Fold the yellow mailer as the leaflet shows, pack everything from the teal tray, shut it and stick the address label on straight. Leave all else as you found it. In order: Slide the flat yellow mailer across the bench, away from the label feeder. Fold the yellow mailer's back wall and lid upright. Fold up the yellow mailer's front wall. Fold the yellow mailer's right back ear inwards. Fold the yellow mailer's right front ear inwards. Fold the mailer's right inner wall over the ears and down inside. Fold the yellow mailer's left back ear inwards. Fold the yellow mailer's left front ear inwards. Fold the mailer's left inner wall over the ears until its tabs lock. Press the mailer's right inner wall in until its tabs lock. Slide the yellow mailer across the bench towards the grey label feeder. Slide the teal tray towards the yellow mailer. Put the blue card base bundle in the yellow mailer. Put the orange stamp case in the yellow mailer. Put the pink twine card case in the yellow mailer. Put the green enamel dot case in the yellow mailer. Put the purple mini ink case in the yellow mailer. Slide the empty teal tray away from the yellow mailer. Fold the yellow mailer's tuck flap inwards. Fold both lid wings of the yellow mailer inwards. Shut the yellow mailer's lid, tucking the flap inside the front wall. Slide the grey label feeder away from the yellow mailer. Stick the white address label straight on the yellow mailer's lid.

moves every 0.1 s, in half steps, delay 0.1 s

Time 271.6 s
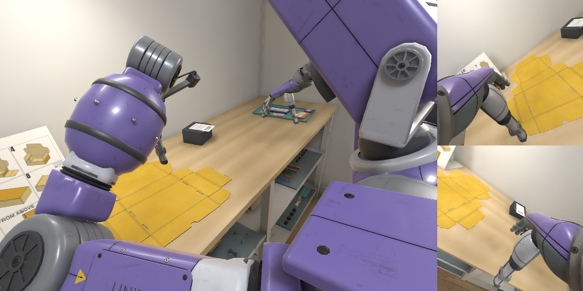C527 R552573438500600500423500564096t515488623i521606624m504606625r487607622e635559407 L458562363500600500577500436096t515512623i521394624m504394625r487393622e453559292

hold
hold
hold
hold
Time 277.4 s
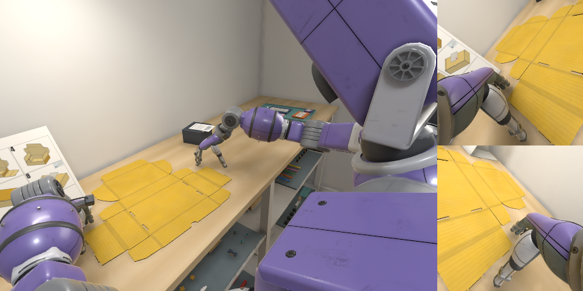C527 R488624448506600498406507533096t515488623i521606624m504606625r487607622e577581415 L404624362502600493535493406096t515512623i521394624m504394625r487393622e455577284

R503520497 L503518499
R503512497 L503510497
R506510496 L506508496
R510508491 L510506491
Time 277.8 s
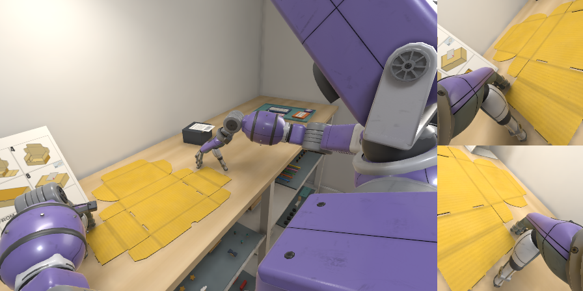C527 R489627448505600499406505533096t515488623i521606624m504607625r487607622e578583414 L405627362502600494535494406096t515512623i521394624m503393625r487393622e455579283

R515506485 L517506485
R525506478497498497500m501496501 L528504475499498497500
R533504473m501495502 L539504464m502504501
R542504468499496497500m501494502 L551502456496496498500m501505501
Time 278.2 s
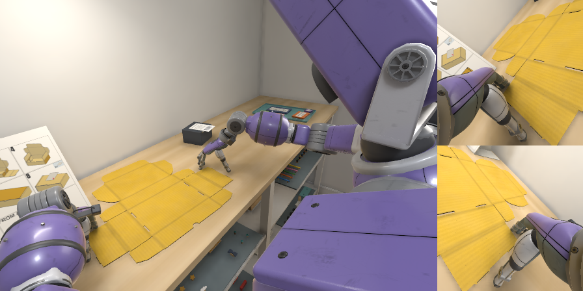C527 R492627444505600499406505533096t515488623i521606624m503610624r487607622e582584415 L409627358502600495536495407096t515512623i521394624m504391625r487393622e455581278

R545504465499494497500m501493502 L557502453496496498500
R551504461497494497500 L566502447497496497500m500504501
R555504458497494497500 L570502443499496497500
R557504457497494497500m501495501 L573502440499494497500
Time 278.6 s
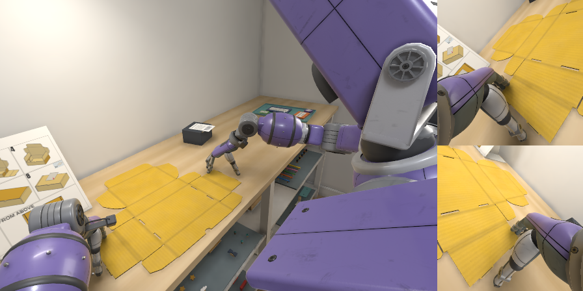C527 R501626437505600499405505530096t515488623i521606624m504607625r487607622e593584415 L421627348502600494538494408096t515512623i521394624m504394625r487393622e456584262

R561504454497494497500 L577500437499494497500
R558504455497494497500 L575500441497494497500i500501500m500501501
R556502456499494497500 L574500442497494497500
R552502459499494497500m500497500 L568502446
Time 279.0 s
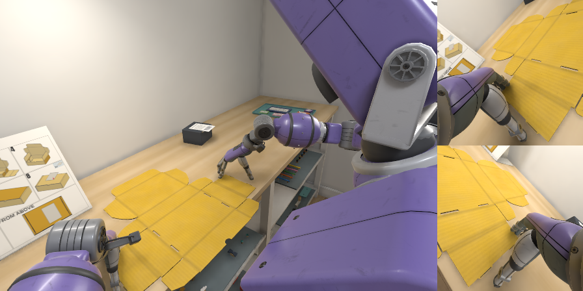C527 R513626428505600500403505526096t515488623i521606624m505605626r487607622e606581414 L436626336502600494543494410096t515512623i521395624m504394626r487393622e460583245

R548502464 L562502450498496499500i500499500
R539502469496496498500m500499500 L552500459
R530502476 L540500467499498497500
R518502488499498497500m499500500 L523502482499498497500m500501500
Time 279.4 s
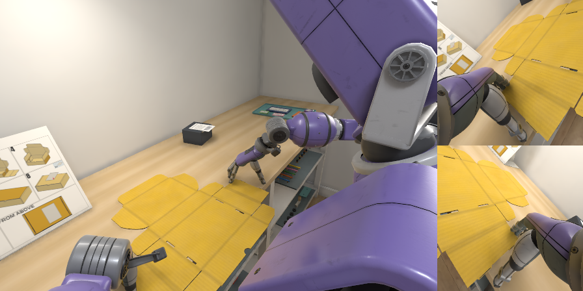C527 R522626421505600499403505523096t515488623i521606624m505604626r487607622e617576413 L448626326502600494545494411096t515512623i521394624m504394626r487393622e464579233

R506502496m499500500
R493504506i500499500m499501500 L493502506m500501499
R486504512 L486502512m500501499
R489504511m500502500 L487502510
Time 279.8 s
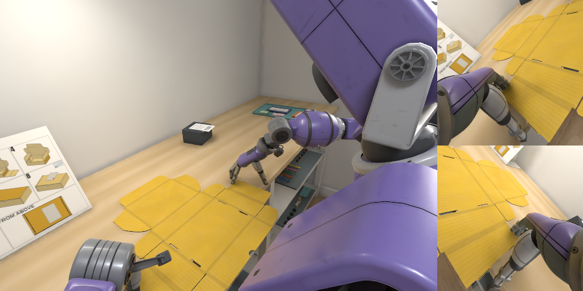C527 R523626420506600499403506522096t515488623i521605624m504604625r487607622e619575412 L449626325503600494546494411096t515512623i521394624m504395626r487393622e464577231

Ri500501500 Lm500498500
Rm500503500
R500504500
R498500499m499504500 L500496500t500497501i500502501m500504500r500503500
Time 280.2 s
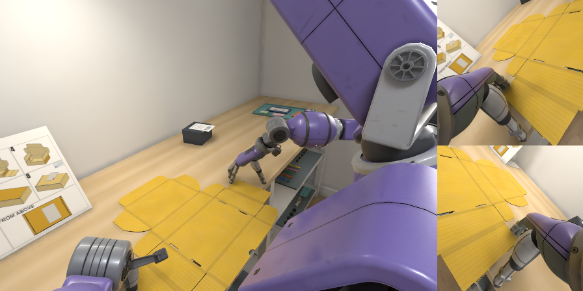C527 R522626421506600499403506522096t515488623i521606624m504604625r487607622e617576413 L448626326503600494545493411096t515512623i521394624m504394625r487393622e464578233

R498478499 L499472502t500492501i500508501m500509500r500508500
R493454497 L496448505502498496500t500489501i500511501m500512500r500512500
R475448483499494502500m500500499 L481444514510488482500t500488500i500512500m500512500r500512500
R453458463499490502500m501499500 L465454526519478467500t500488500i500511500m500512500r500512500
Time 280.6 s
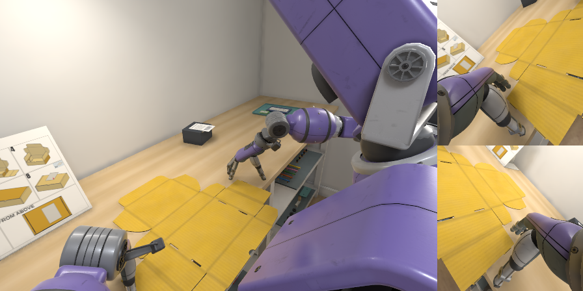C527 R521620421506600499403506522096t515488623i521605624m503608625r487607622e616575413 L447619327505600495547493412084t515503624i521404625m504404625r488403622e463577233

R436476451499488502500 L454470537524470458500t500487500i500512500m500512500r500512500
R426488445499486502500 L451480540526468454500t500494500i500503500m500501500r500506500
R423494441501486503500 L451484540527466453500t501480499i500510500m500505500r500506500
R423494441500486504500 L451486540528466453500t500497500i500503500m500504500
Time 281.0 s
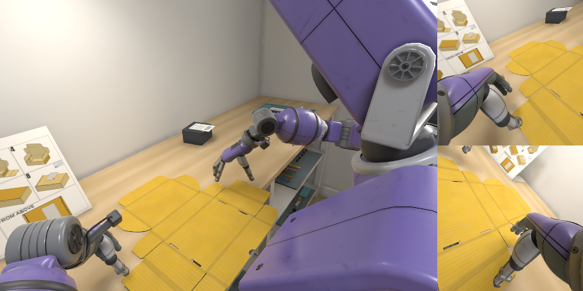C527 R507616410505600499401505512096t515488623i521605624m504607625r487607622e604581415 L439613335534593516562490422061t515491624i521415625m504414625r488415622e461578237

R425496442500484504500 L453486539528466453500t500499500i500504500m500505500r500504500
R427496443500484504500 L455488540528466455500m500503500
R427496443500486504500e420512490 L455490540526466454500r500501500
R425494442501486503500 L456490538526468454500
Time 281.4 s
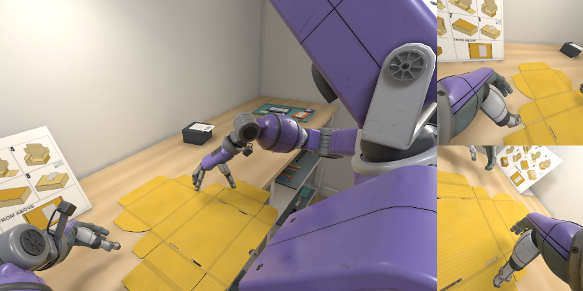C527 R491615398502600500400502501096t515488623i521605624m504607625r487607622e586587413 L430609345556571544575481436053t515487624i521419625m504419625r488419622e461584244

R425494442500486504500 L456488538528468455500
R430494444498486504500 L457490540528466455500
R456496466 L459492541526466454500
L459490541526466454500e506520533
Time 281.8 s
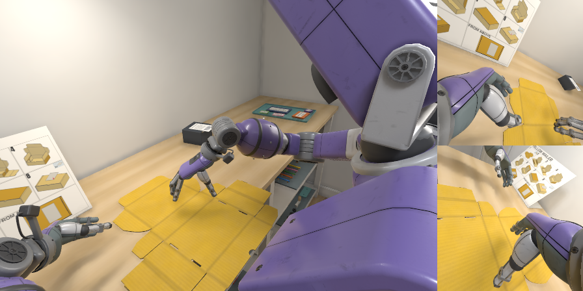C527 R476614387501600499400501492096t515488623i521605624m504607625r487607622e570589410 L421606354561540568579466449053t515487624i521419625m504419625r488419622e461589252

R500500500 L461490540526466454500e506518531
L463490541526466454500e507522534
L462492543528466453500e509524536
L466492540525468456500e509520534
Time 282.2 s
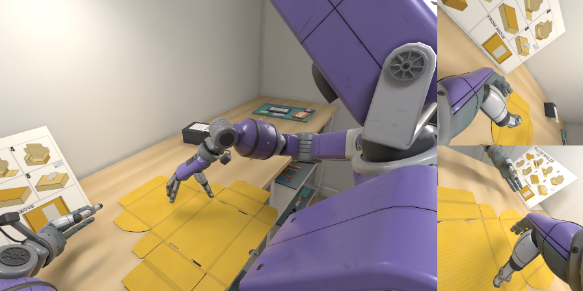C527 R476614386500600499400500492096t515488623i521605624m504607625r487607622e567589409 L413602363550506586575448460053t515487624i521419625m504419625r488419622e462594260

L478494526516478472500
L492496509
hold
L500500500500500500500
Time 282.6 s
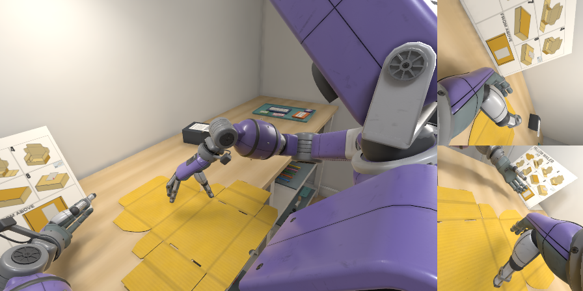C527 R476614386500600499400500492096t515488623i521605624m504607625r487607622e567589409 L408600368539490592570439463053t515487624i521419625m504419625r488419622e463597265

B499499500
B491497501
B477493504
R503498497502498501500 B461489507
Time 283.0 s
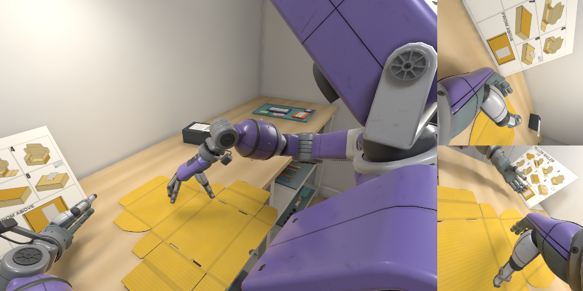C527 R477614386501600499400501491096t515488623i521605624m504607625r487607622e569589409 L410601367539489592570439463053t515487624i521419625m504419625r488419622e465597264

B452487508
B449486508
B456487507
B468491505
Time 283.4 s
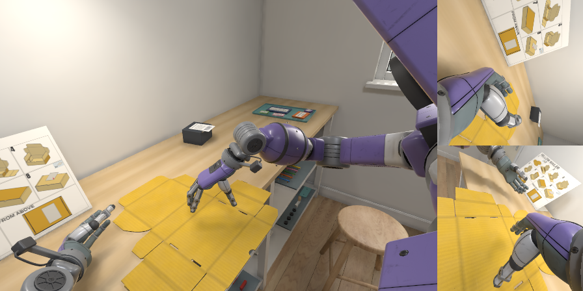C527 R494614374500600500401500488096t515488623i521605624m504607625r487607622e583589401 L428600354537489592571439465053t515487624i521419625m504419625r488419622e483597254

B485496502
hold
hold
hold
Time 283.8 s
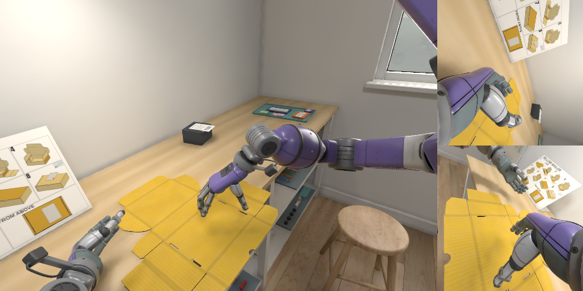C527 R499614372500600500401500488096t515488623i521605624m504607625r487607622e591589397 L433601351536490593571439466053t515487624i521419625m504419625r488419622e491597249

hold
R503498499
hold
hold
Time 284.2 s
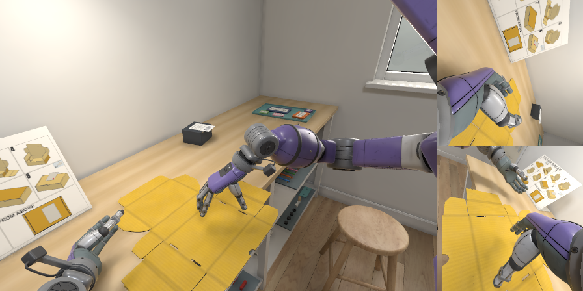C527 R499614372500600500401500488096t515488623i521605624m504607625r487607622e590589397 L433601351536490593572439465053t515487624i521419625m504419625r488419622e491597250

R502528501 L498512525
R503556499 L497520549
R503566499 L497518542
R500552500
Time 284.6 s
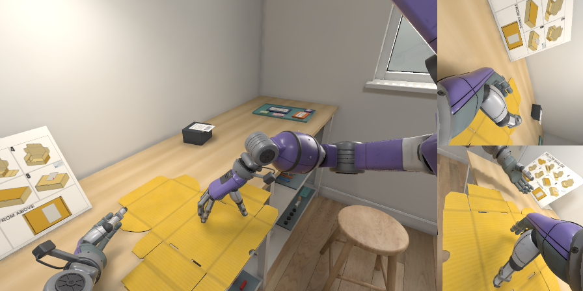C527 R500621372500600500401500488096t515488623i521605624m504607625r487607622e592591396 L433603358536489593571439465053t515487624i521419625m504419625r488419622e491597255

R501534498502500505500
R503520497507502509500
R505510498515502517500
R506508496520500524500
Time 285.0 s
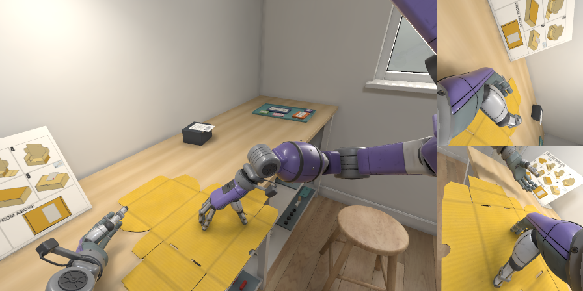C527 R500627371495600503401496488096t515487623i521605624m505607625r487607622e595595395 L432604358536490593572439465053t515487624i521419625m504419625r488419622e491597257

R509508495522500529500m499499500
R509510495525500532500
R509512495527500533500
R509512495525500532500
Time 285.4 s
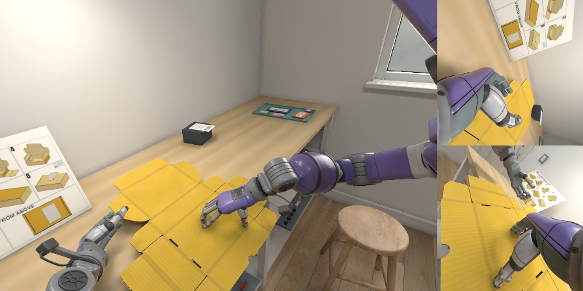C527 R500627371474594520404477486096t515487623i521605624m504607625r487607622e603600393 L432604358536490593572439465053t515487624i521419625m504419625r488419622e491597257

R508512497522500529500t501502501
R505510498518500523500
R502510501512500514500
hold
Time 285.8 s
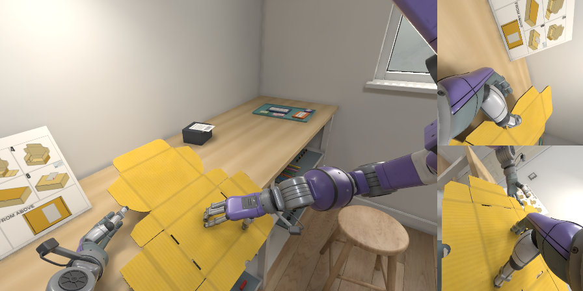C527 R501628370456583534410461481096t514487623i521605624m503607625r487607622e612607388 L432604358536490593572439465053t515487624i521419625m504419625r488419622e491597257

Rm501498501
hold
hold
hold
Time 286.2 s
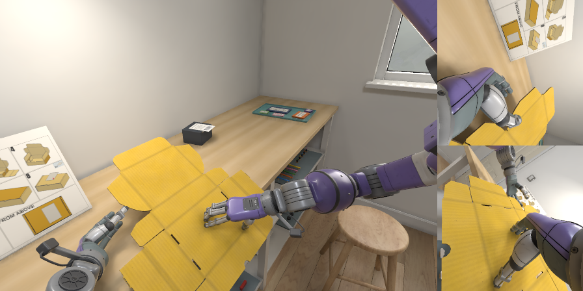C527 R501628370456583535410460481096t515487623i521605624m504607625r487607622e612607388 L432603358536490593572439465053t515487624i521419625m504419625r488419622e491597257

Rt502502501
Rm501497500 L497502501
hold
Rt502503501
L499500502
Rm501497501
